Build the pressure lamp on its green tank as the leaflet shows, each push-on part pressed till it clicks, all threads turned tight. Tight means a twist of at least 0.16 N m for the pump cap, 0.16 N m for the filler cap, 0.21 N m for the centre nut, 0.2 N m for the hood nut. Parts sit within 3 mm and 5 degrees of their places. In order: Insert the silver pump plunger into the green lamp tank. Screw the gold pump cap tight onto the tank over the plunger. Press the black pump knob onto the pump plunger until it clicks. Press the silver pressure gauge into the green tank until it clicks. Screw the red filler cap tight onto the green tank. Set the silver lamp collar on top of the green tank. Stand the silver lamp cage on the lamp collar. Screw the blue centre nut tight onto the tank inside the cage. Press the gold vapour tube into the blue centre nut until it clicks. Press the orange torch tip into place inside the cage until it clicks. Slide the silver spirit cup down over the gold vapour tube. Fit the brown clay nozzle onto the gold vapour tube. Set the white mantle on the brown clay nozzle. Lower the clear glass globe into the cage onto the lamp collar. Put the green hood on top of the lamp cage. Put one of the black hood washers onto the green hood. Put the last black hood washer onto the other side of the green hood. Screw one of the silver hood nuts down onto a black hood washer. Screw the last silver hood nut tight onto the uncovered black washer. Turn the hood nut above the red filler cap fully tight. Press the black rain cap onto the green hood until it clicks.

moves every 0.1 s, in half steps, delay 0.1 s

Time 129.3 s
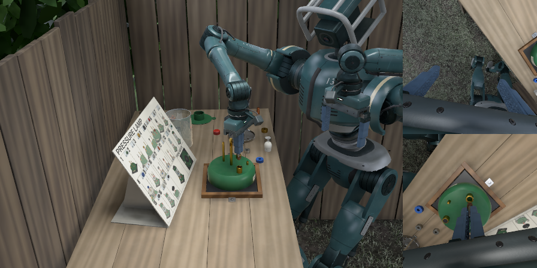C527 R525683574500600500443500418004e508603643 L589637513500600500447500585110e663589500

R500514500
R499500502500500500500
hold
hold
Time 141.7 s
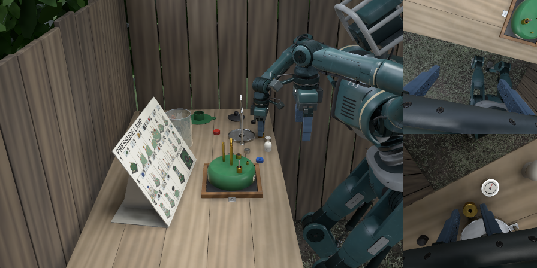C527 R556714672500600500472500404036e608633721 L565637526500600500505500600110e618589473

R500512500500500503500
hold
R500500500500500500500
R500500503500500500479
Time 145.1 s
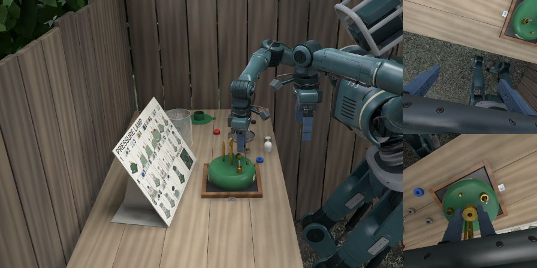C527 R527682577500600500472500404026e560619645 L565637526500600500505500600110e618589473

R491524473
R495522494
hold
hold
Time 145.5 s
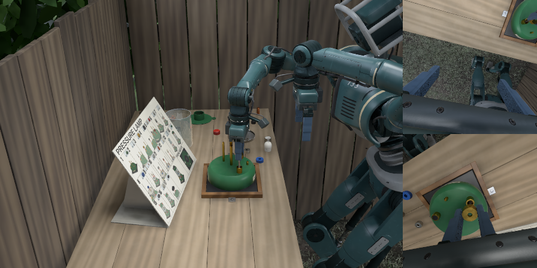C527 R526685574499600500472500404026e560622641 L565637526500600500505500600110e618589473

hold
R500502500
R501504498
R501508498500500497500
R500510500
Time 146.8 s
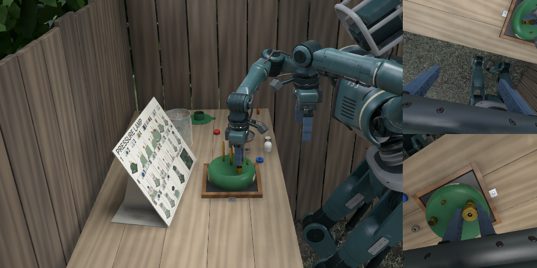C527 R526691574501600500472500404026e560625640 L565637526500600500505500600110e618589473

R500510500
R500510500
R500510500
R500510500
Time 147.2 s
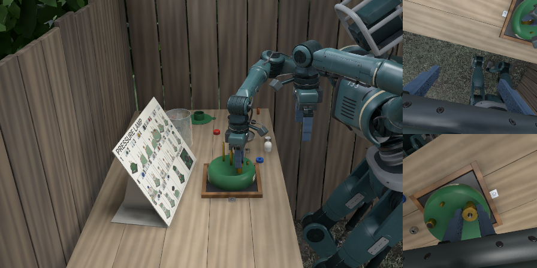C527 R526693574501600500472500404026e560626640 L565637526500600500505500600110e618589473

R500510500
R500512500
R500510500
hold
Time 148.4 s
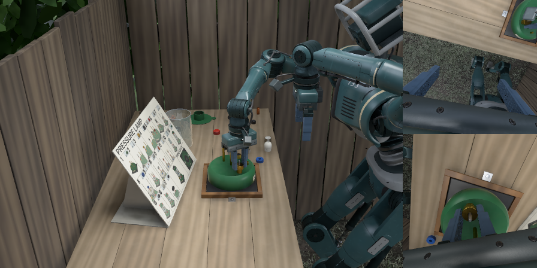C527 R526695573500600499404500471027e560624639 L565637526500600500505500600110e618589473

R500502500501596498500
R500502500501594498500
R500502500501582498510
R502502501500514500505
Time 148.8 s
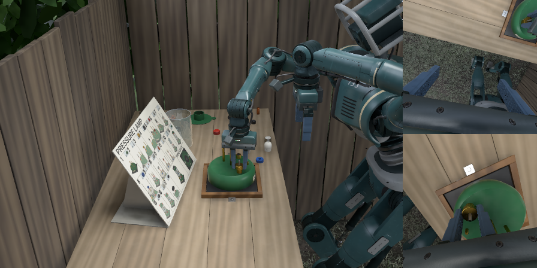C527 R526695573500600499405500531027e560623639 L565637526500600500505500600110e618589473

R500502500500442500500
R500500500500406500500
R500500500500398500500
R500500500500398500500
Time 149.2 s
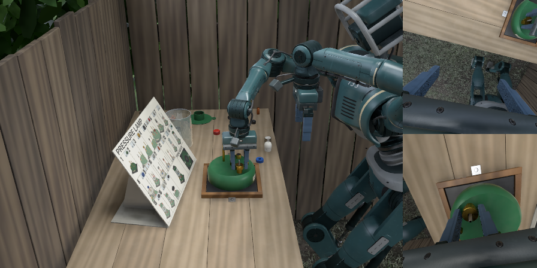C527 R526696574500600500400500491032e560624639 L565637526500600500505500600110e618589473

R500500500500400500500
R500500500500398500500
R500500500499398502500
R500500500498400499500
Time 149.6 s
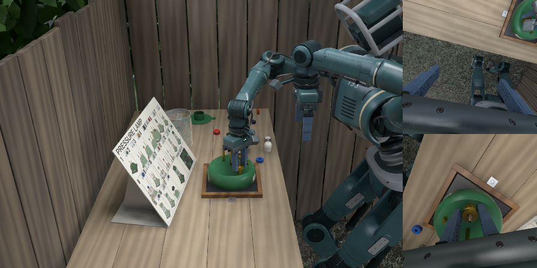C527 R526696573500600500441500419032e559627640 L565637526500600500505500600110e618589473

R500500500500412500491e500502500
R500500500500482500500
R500500500500558500500
R500500500500594500500
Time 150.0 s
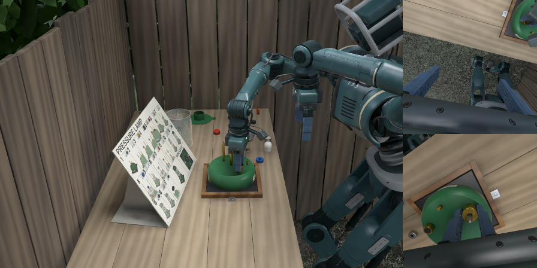C527 R526696574500600500462500408027e559627640 L565637526500600500505500600110e618589473

R500500500500600500500
R500500500501600498500
R500500500501602498500
R500500500500602500500e502484494
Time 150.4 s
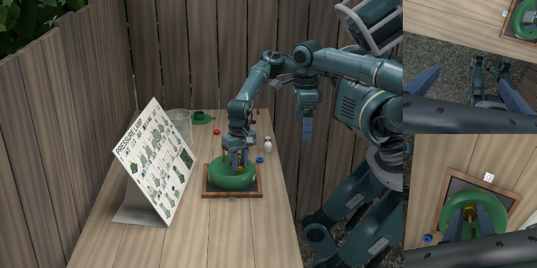C527 R526696574500600499409500458027e560626640 L565637526500600500505500600110e618589473

R500500500500602500500
R500498500501602498500
R500498500501588498510
R500498500500518500505
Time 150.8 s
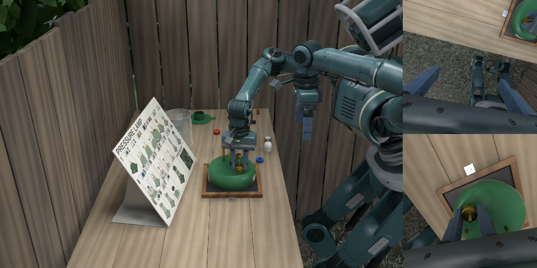C527 R526696574500600500405500530027e560623639 L565637526500600500505500600110e618589473

R500500500500442500500
R502502501500406500500
R500502500500400500500
R500500500500398500500
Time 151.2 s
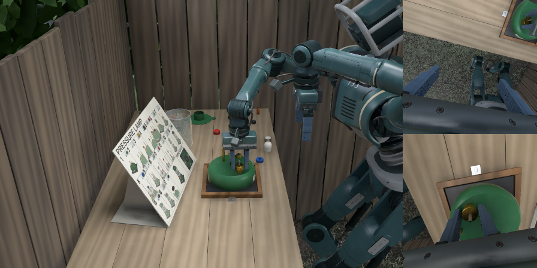C527 R526696574500600500400500491032e560624639 L565637526500600500505500600110e618589473

R500500500500398500500
R500500500500398500500
R500500500500400500500
R500500500500400500500e500502500
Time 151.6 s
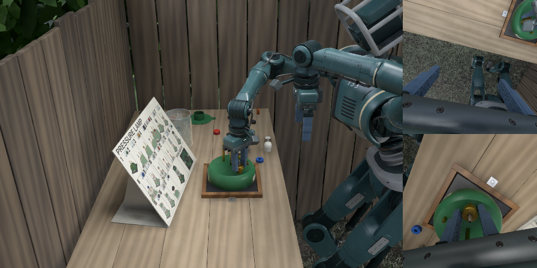C527 R526696573500600500441500419032e559627640 L565637526500600500505500600110e618589473

R500500500500412500491
R500500500500482500500
R500500500500558500500
R500502500500594500500
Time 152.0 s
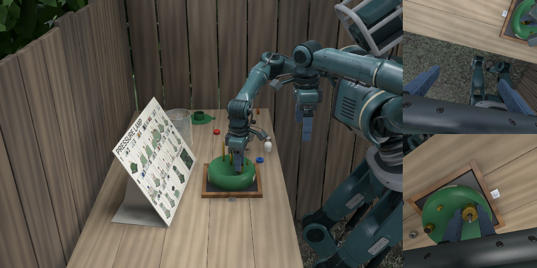C527 R526696574500600500462500408027e559627640 L565637526500600500505500600110e618589473

R500500500500600500500
R500500500500602500500
R500500500500602500500
R500500500500602500500
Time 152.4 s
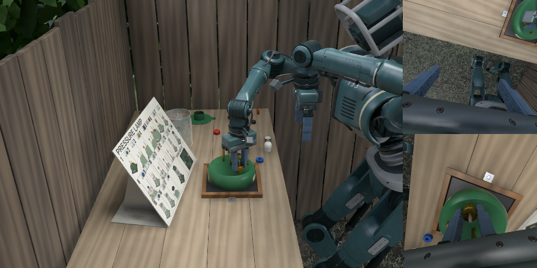C527 R526696574500600500406500467027e560626640 L565637526500600500505500600110e618589473

R500500500501600498500e504486495
R500500500501602498500
R500500500500586500510
R500500500500516500505
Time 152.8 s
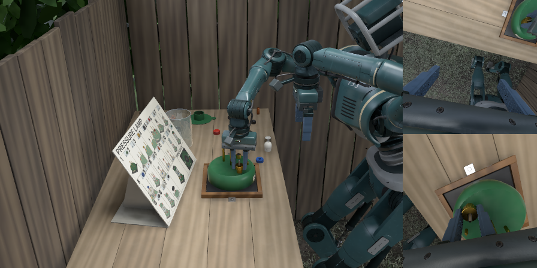C527 R526696574500600500407500537030e560623639 L565637526500600500505500600110e618589473

R500500500500442500500
R500502500500406500500
R502500501500400500500
R500500500500400500500
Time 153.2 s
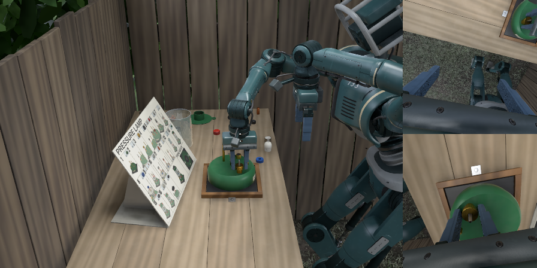C527 R526696574500600500400500490032e560625639 L565637526500600500505500600110e618589473

R500500500500400500500
R500500500500398500500
R500500500500398500500e500504503
R500500500500398500500
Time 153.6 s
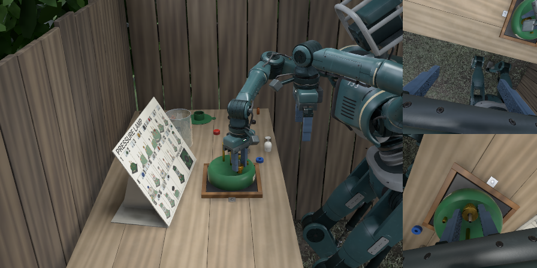C527 R526696574500600500434500425032e559627640 L565637526500600500505500600110e618589473

R500500500500412500491
R500502500500482500500
R500502500500558500500
R500502500500596500500
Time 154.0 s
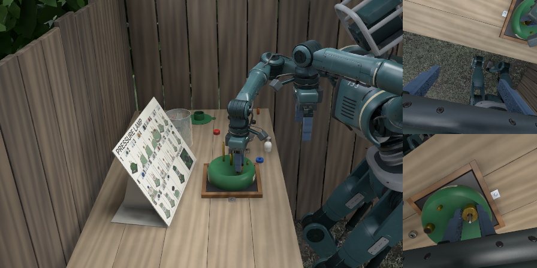C527 R526696573500600500463500407027e559628640 L565637526500600500505500600110e618589473

R500502500500602500500
R500500500501600498500e502488494
R500500500501600498500
R500500500500600500500
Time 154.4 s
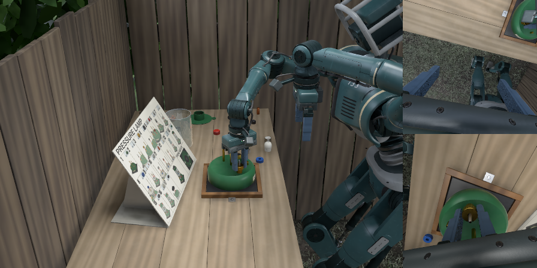C527 R526696573500600500409500458027e560626640 L565637526500600500505500600110e618589473

R500500500500602500500
R502500501501602498500
R502500501501594498500
R502500501501560498500
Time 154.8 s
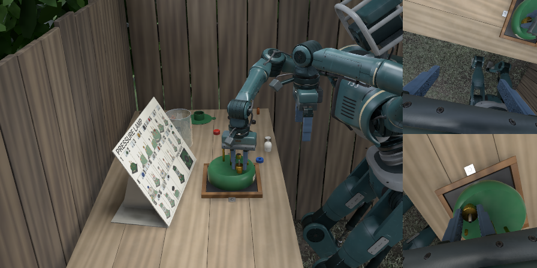C527 R526696573500600499405500530027e560624639 L565637526500600500505500600110e618589473

hold
R502500501500504500500
hold
hold
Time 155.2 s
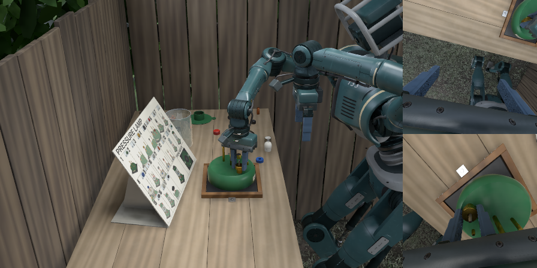C527 R526696573500600499412500547027e560623639 L565637526500600500505500600110e618589473

R502500501501458498510
R502500501500414500505e498504499
R500500500500398500500
R500500500500398500500
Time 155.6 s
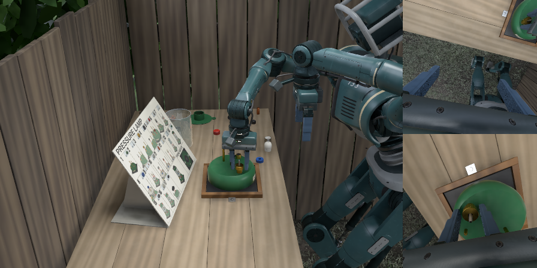C527 R526696574500600500400500509032e560624639 L565637526500600500505500600110e618589473

R500500500500400500500
R500500500500398500500
R500500500498398499500
R500500500498398499500
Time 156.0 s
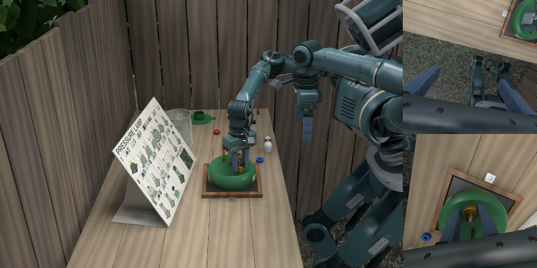C527 R526696573500600500421500439032e560626639 L565637526500600500505500600110e618589473

R500502500499398502500
R500500500499412502491
R500500500500484500500
R500500500501558498500e502490497
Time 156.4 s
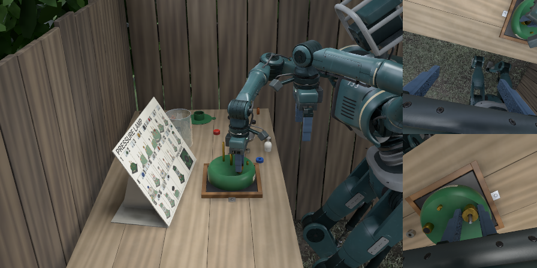C527 R526696573500600499474499404028e559628641 L565637526500600500505500600110e618589473

R499500502501594498500
R499500502500600500500
R499500502502602501500
R499500502501602498500
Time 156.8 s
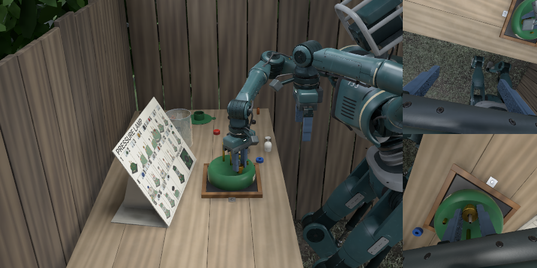C527 R526696573500600499419500441027e560627640 L565637526500600500505500600110e618589473

R499500502501602498500
R499500502501602498500
R500500503503602500500
R502500501503586500510e503486492
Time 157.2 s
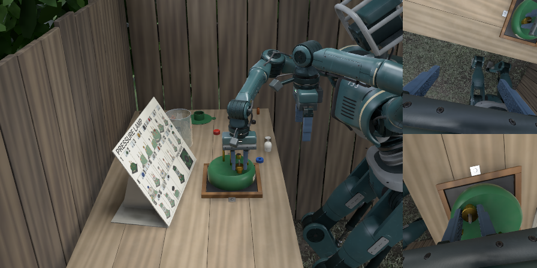C527 R526696573500600499401500513027e560625639 L565637526500600500505500600110e618589473

R502500501500516500504
R502500501500442500500
R500500500500406500500
R500500500500398500500
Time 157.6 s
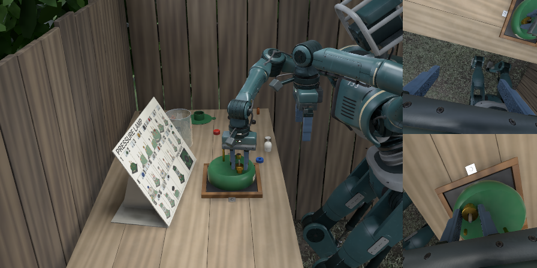C527 R526696574500600500400500509031e560624639 L565637526500600500505500600110e618589473

R500500500500400500500
R500500500500400500500
R500500500500400500500
R500500500500398500500e500504503
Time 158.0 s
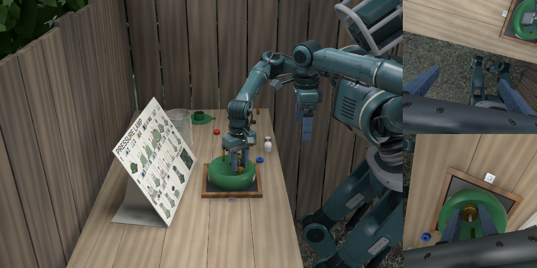C527 R526696574500600500421500439031e560627640 L565637526500600500505500600110e618589473

R500500500500398500500
R500500500500412500491
R500502500500484500500
R500500500500558500500
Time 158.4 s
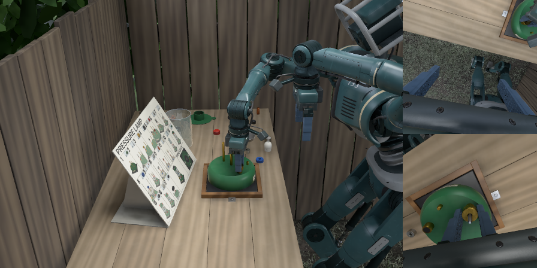C527 R526696574500600500473500404028e559628640 L565637526500600500505500600110e618589473

R500500500500594500500
R500500500500602500500
R500500500500602500500e502486497
R500500500500602500500
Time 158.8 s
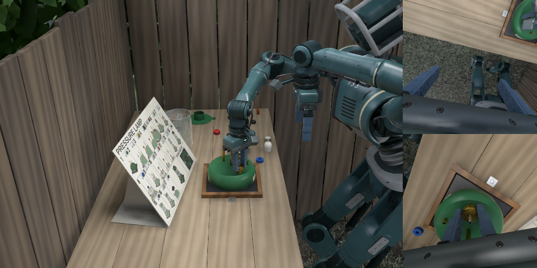C527 R526696574500600500419500441027e559627640 L565637526500600500505500600110e618589473

R500500500500600500500
R500500500500600500500
R500500500501602498500
R500500500501588498510
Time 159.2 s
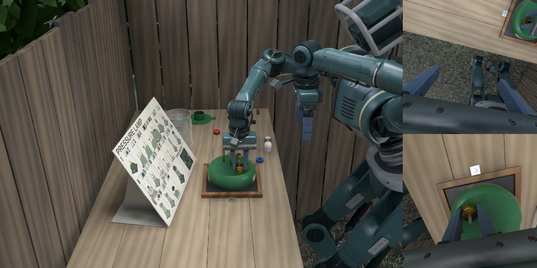C527 R526696573500600499401500513027e560625639 L565637526500600500505500600110e618589473

R500500500500518500504
R500500500500442500500
R502500501500406500500
R500500500500398500500
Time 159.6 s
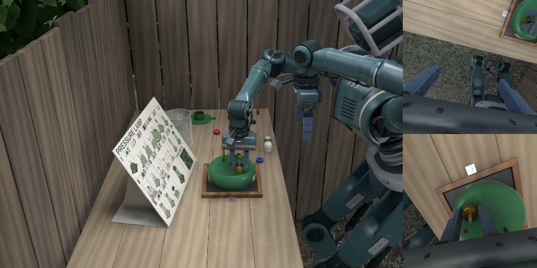C527 R526696573500600500400500509031e560625639 L565637526500600500505500600110e618589473

R500502500500398500500e500504503
R500500500498400499500
R500500500500400500500
R500500500499398502500
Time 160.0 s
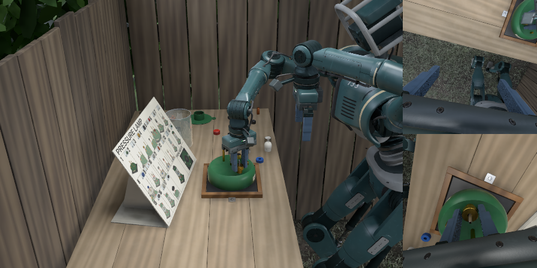C527 R526696574500600500427500432031e560627640 L565637526500600500505500600110e618589473

R500500500499398502500
R500500500500412500491
R500502500501482498500
R500500500500558500500
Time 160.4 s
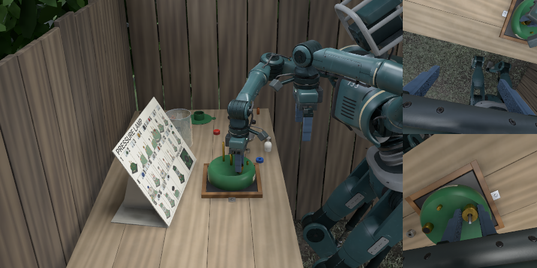C527 R526696574500600500474500403028e559628640 L565637526500600500505500600110e618589473

R500500500500594500500
R500500500500602500500
R500500500500602500500e501488496
R500500500501600498500
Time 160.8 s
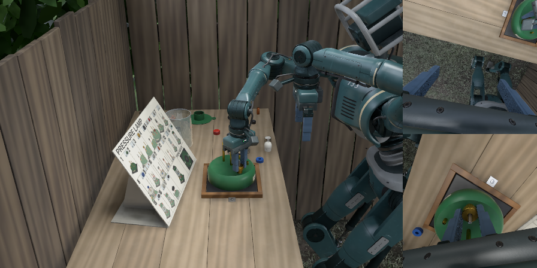C527 R526696573500600499419500441027e559627640 L565637526500600500505500600110e618589473

R500500500501602498500
R500500500500602500500
R500500500500600500500
R500500500501596498500
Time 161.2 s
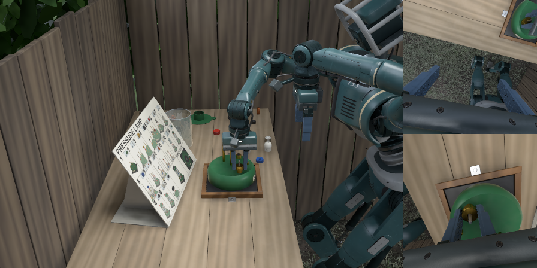C527 R526696573500600499401500513027e560625639 L565637526500600500505500600110e618589473

R500500500501560498500e503488492
R500500500500522500500
hold
hold
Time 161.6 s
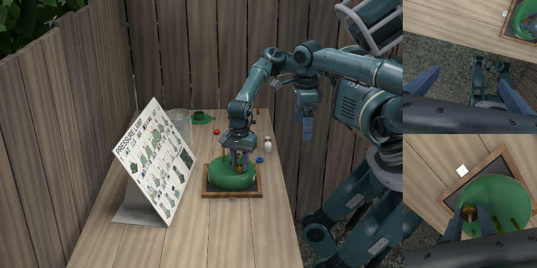C527 R526696574500600500412500547027e560623638 L565637526500600500505500600110e618589473

R502500501500458500510
R502500501500416500504
R500500500500400500500
R500500500500400500500
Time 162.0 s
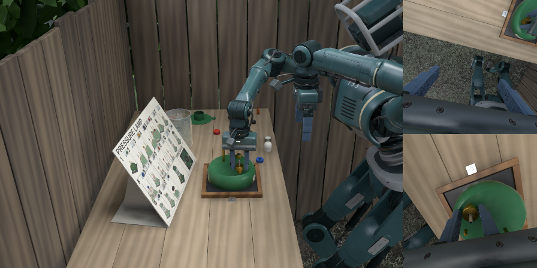C527 R526696574500600500400500509031e560624639 L565637526500600500505500600110e618589473

R500500500498398499500
R500500500500398500500
R500500500499398502500
R500502500500398500500
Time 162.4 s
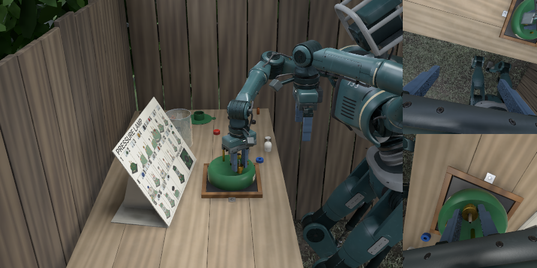C527 R526696574500600500421500438031e560627640 L565637526500600500505500600110e618589473

R500500500500400500500
R500500500500414500491
R500500500500484500500
R498500499500558500500e503490500
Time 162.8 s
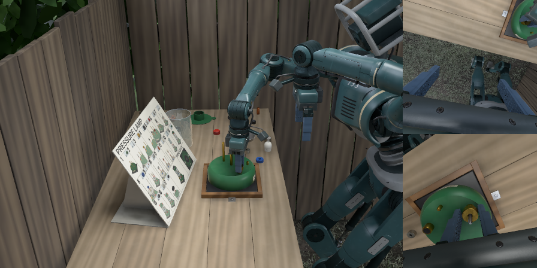C527 R526696574500600500473500404027e559629640 L565637526500600500505500600110e618589473

R499500502500594500500
R499500502500600500500
R499500502500602500500
R499500502500602500500
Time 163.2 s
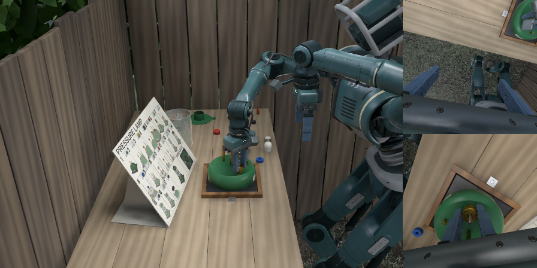C527 R526697573500600499419500441027e559627640 L565637526500600500505500600110e618589473

R499500502501602498500
R499500502501602498500
R500500503501602498500e502484494
R502500501501586498510
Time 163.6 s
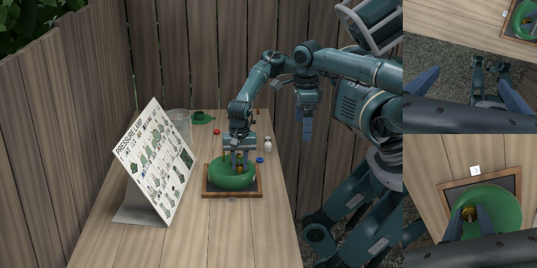C527 R526697573500600499401500513027e560626639 L565637526500600500505500600110e618589473

R502500501501518498505
R500500500500442500500
R500500500500404500500
R502500501500398500500
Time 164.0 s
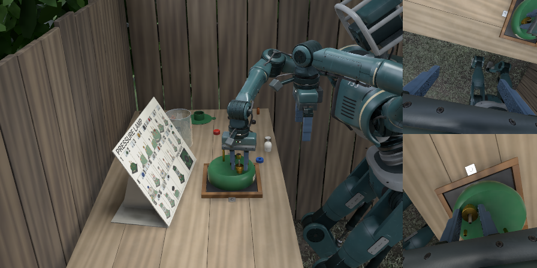C527 R526697574500600500400500500032e560625639 L565637526500600500505500600110e618589473

R500500500500400500500
R500500500500400500500
R500500500499400502500
R500502500498398499500
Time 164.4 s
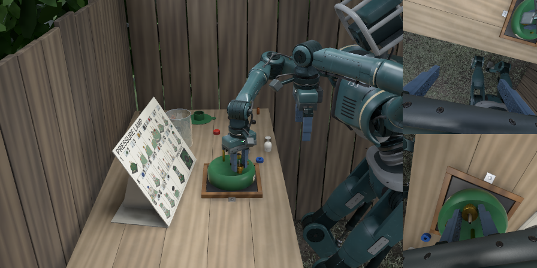C527 R526696574500600500421500439032e560627640 L565637526500600500505500600110e618589473

R500500500500398500500
R500500500500412500491
R500500500500482500500
R500500500500558500500e503486500
